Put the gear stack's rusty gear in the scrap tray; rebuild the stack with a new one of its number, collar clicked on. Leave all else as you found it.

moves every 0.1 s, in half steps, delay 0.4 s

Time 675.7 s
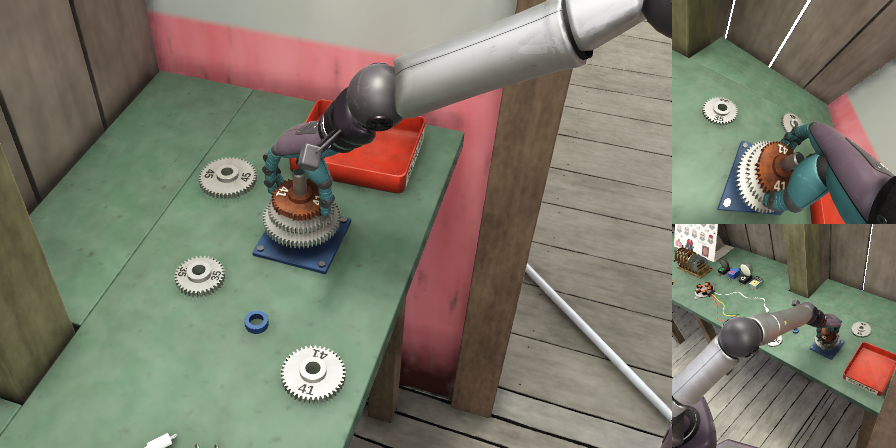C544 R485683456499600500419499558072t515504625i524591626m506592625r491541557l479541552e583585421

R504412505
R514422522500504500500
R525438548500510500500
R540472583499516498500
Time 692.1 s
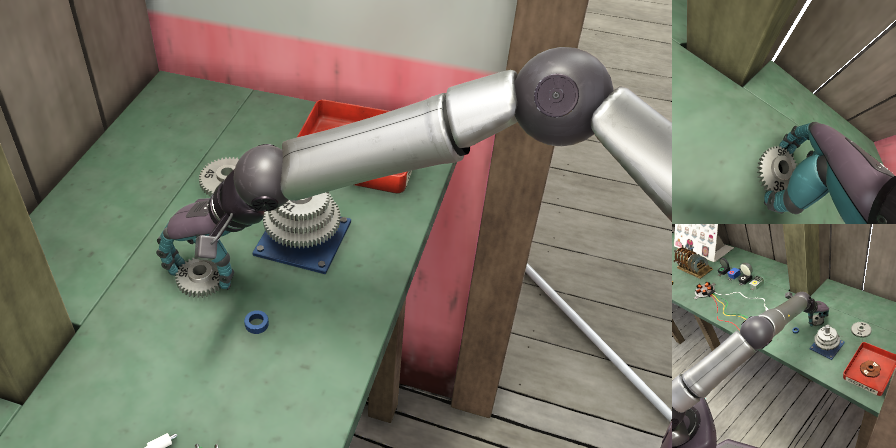C544 R449702436499600500409499541064t515506624i523585625m506585625r490540566l479539559e556612416

Rt502531495r500500497l501501498
Ri499484499r500500497l500500498
R502498499r500500497l500500498
R502482499
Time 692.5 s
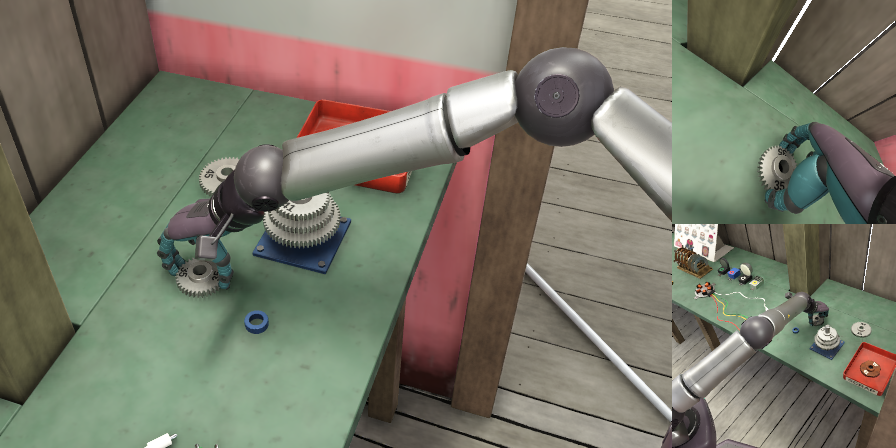C544 R449702436499600500409499541061t515508624i524585625m506585625r490540563l479539556e556612416

R504458500r500501497l500501498
R504418500
R508378503
R516354506500502500500r499501499l500501499e534440503
R527346512500504500500e542436506
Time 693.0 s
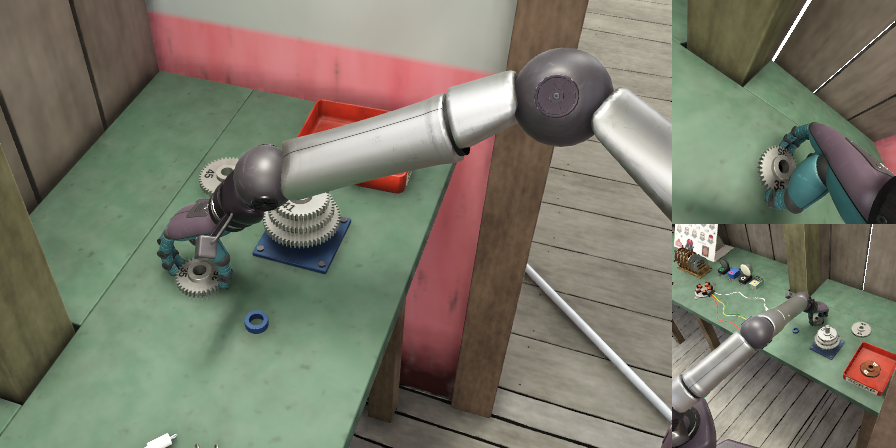C544 R449702436499600500409499541061t515508624i524584625m507585625r491540559l479540554e556612416

R543350523500506500500
R562360532500508500500r500502499
R587388545500512500500
R610416557500516500500
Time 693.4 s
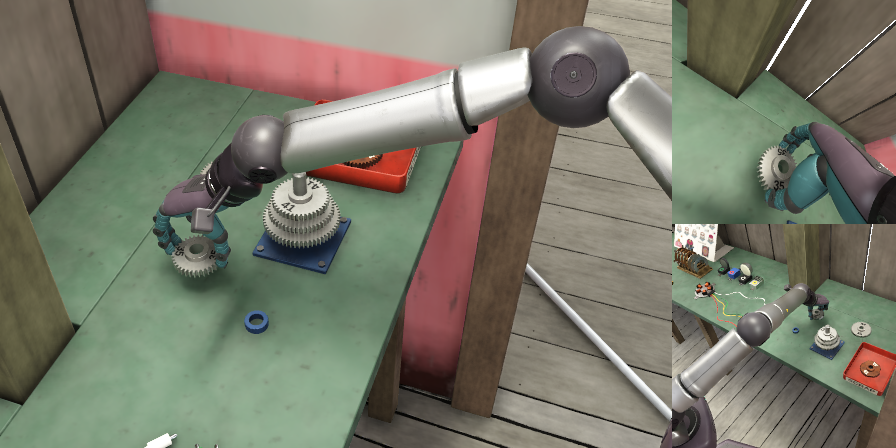C544 R449688437499600500409499542061t515508624i524584625m507585625r490541557l479541552e559605416

R624450564500518500500
R630474568500520500500
R618496562500518500500e576456511
R602512554500516500500e559472511
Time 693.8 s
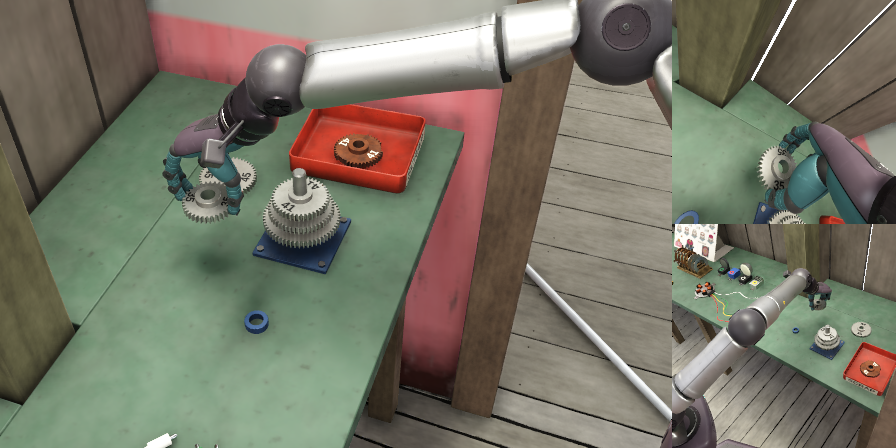C544 R457667441499600501411499545061t515508624i524584625m507585625r490543556l478542551e569592417

R572522536500512500500
R544526522
R523520508
R511510504499502498500
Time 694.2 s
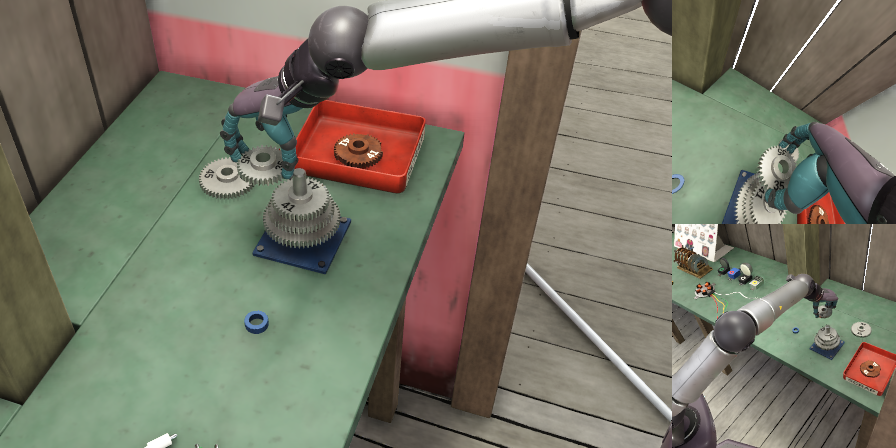C544 R476662451499600501416499554061t515508624i524584625m507585625r490543556l478542551e583581418

R505500502t503531495
hold
hold
hold
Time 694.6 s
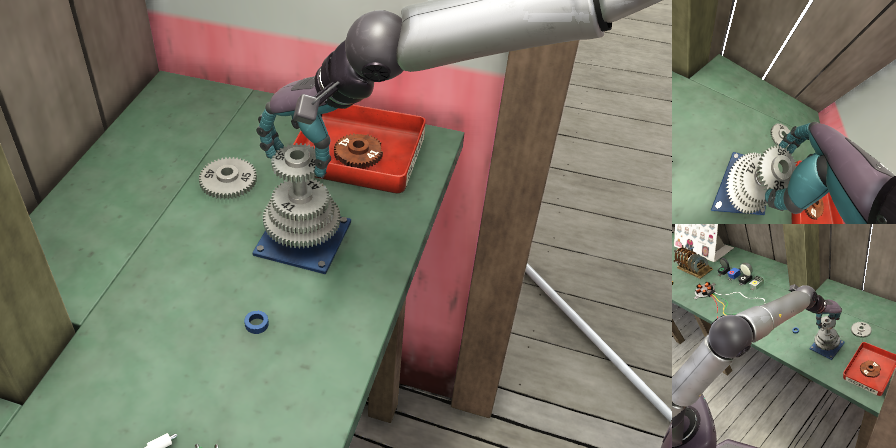C544 R484666456499600501419499558061t515508624i524584625m507585625r490543556l478542551e588579419

R500496500
R500500500
R500504500
R500508500
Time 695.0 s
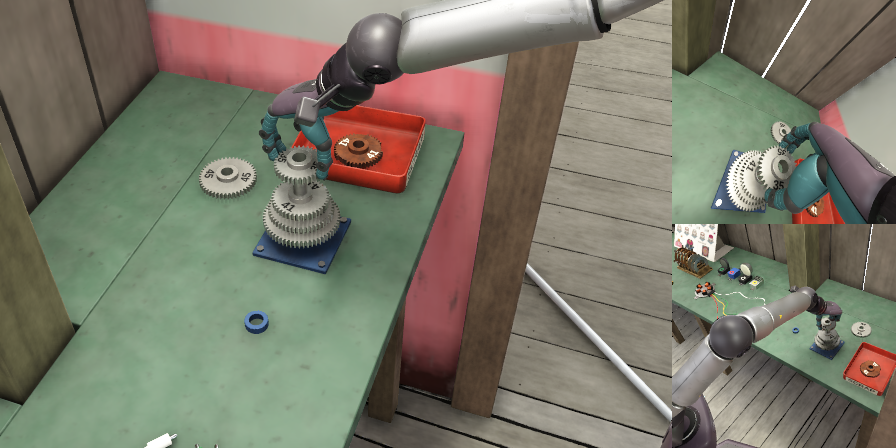C544 R485667456500600501419499559061t516508624i524584625m507585625r490543556l478542551e588580419

R502510499
R502516499
R502528499
R502538499
R502542499
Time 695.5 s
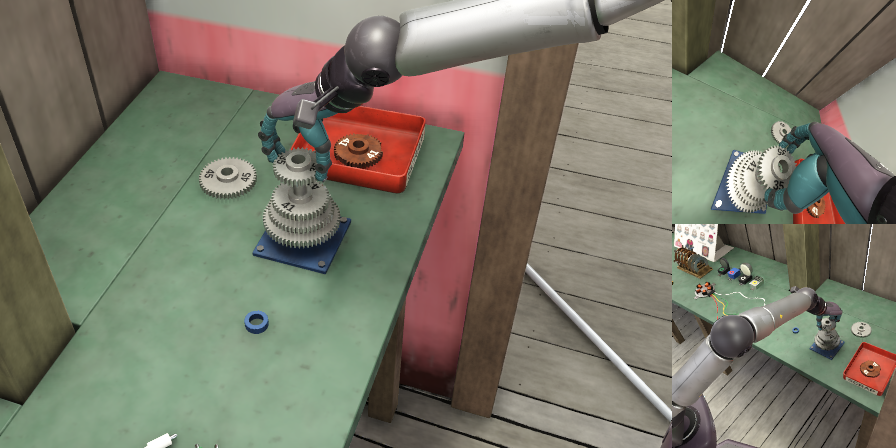C544 R484668456500600501419499559061t516508624i524584625m507585625r490543556l478542551e587580419

R502538499t502524497i499488499m499489499
R504528498t500508500i500496500m500496500
Rt500499500i500501500m500501500
Rt500497500i500503500m500503500
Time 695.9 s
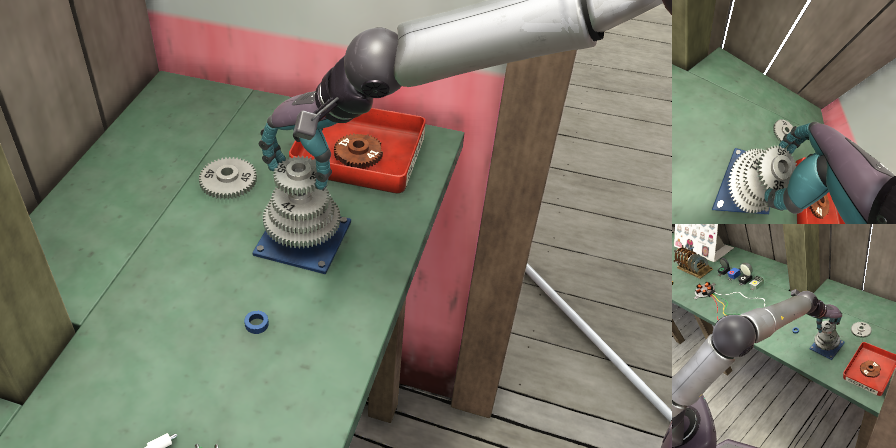C544 R484673456500600501419500558061t516508624i524584625m507585625r490543556l478542551e586581419

Rt500496500i500505500m500505500
R503500501t500493500i500507500m500507500r500498504l501498502
Rt499496500i500504500m500504500r500499503l500499503
Rt499499500r500498506l500498506
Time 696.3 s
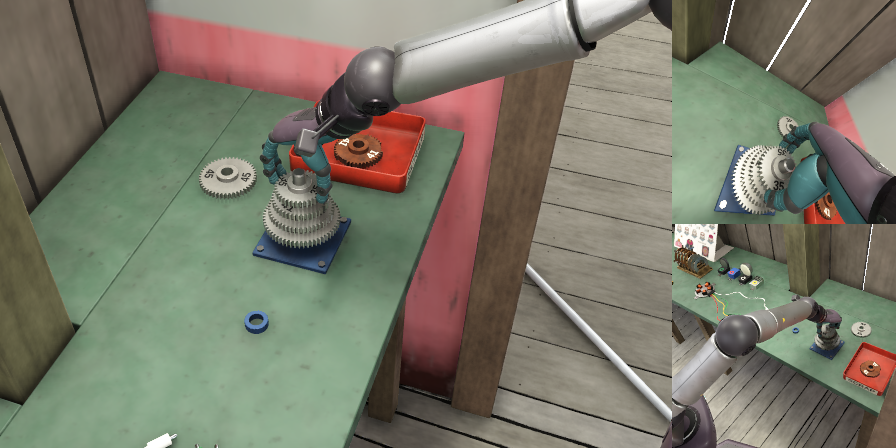C544 R484678456500600501419499559064t516507625i524585625m506585625r490543556l478542551e584583420

Rr500500504
R502490499t500499500i500502500m500502500r500500504l500500503
R502456499r500500502l501500502
R500420496t500505500i500494500m500494500r500499503l501500502
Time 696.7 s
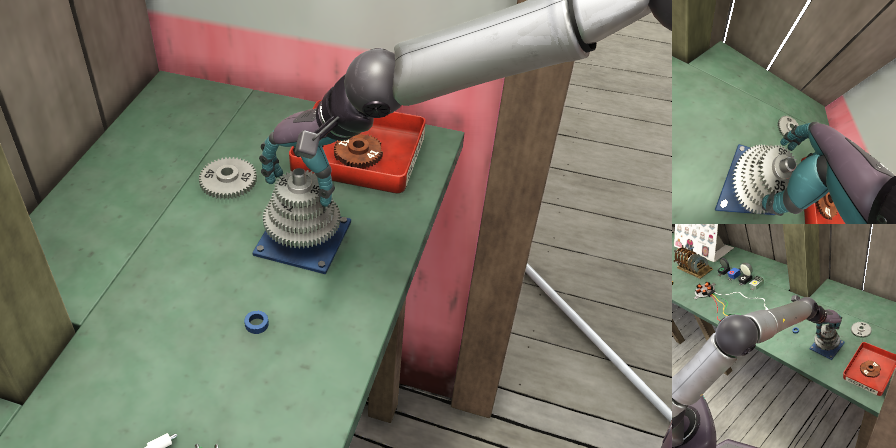C544 R484678456500600501419499558077t516501625i524592626m506592625r490542559l479540553e584583420

R495404478501496502500t500511500i500489500m500488500e525476492
R487414454501492502500t500511500i500489500m500488500
R475444422500486500500t500510500i500489500m500489500
R465474393500480500500t500503500i500495500m500495500
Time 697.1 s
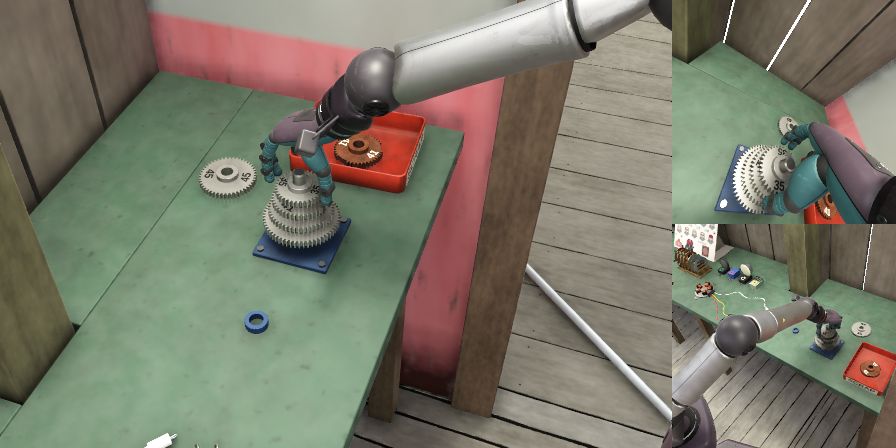C544 R484677456500600501419499558078t515500625i524594626m506594625r490541564l478540558e584583420

R458496372500476500500t500503500i500496500m500497500
R455512365500474500500t500503500m500499500
R457530368500474500500t500504500e455508476
R460552376498476501500t500505499i500496499m500496499e447518479
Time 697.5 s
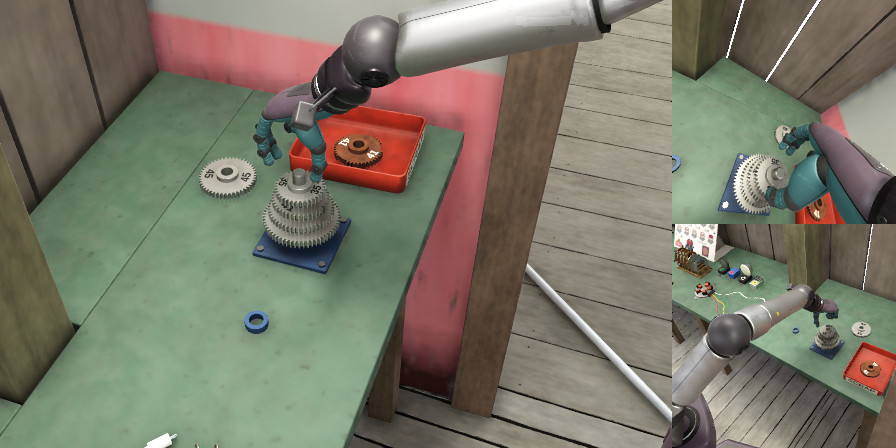C544 R482665451499600501417499556053t515512625i524580626m506580626r490540566l479539559e587578417

R467580399498480501500t500501500i500499500m500499500e440530482
R475604422498486501500i500501500e434536483
R486614452m500502500e432542484
R494614472500496500500m500501500e435542485
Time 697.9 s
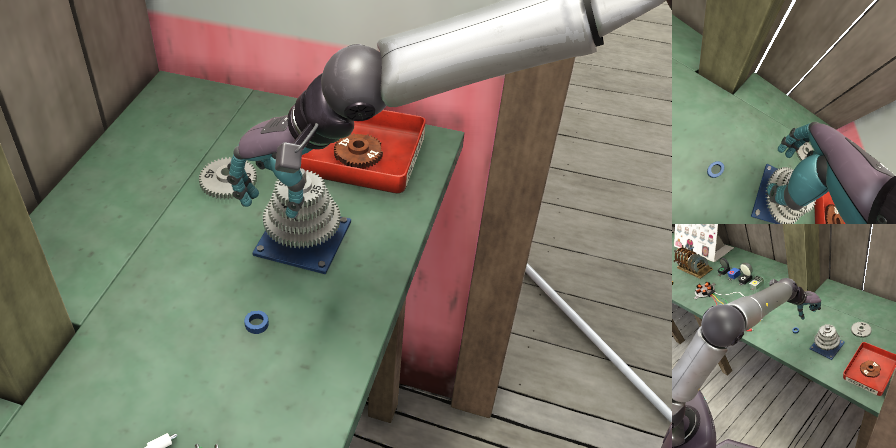C544 R475666431499600501411499545046t515516625i524577626m506577626r490540566l479539559e583577412

R501596487
R502572495
R504542498
hold
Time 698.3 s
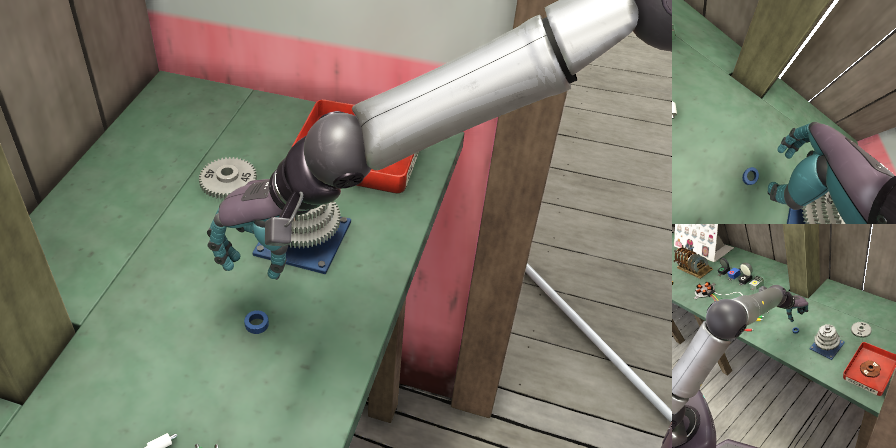C544 R470680418499600500407499537044t515517625i524576625m506576625r490540566l479539559e574581409

hold
hold
hold
hold
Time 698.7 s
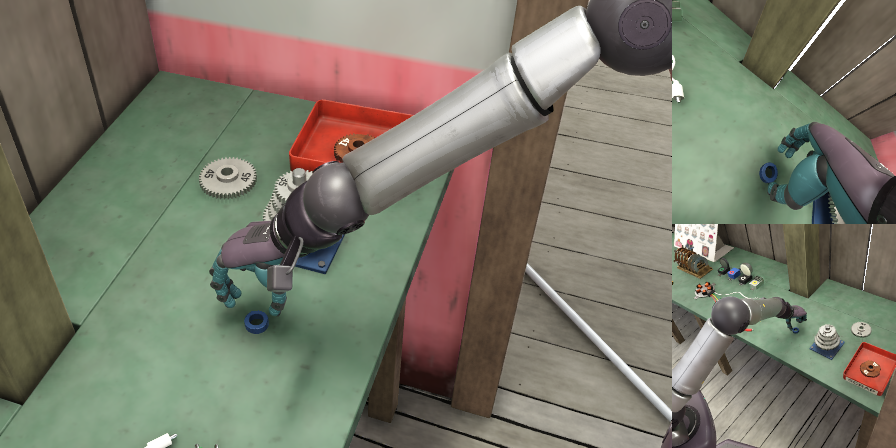C544 R470694416499600500407499536044t515517625i524576625m506576625r490540566l479539559e567585407

R503514501
R503530501
R503540501
R503536501t500507500i500494500m500494500
R502524499t500513500i500488500m500488500
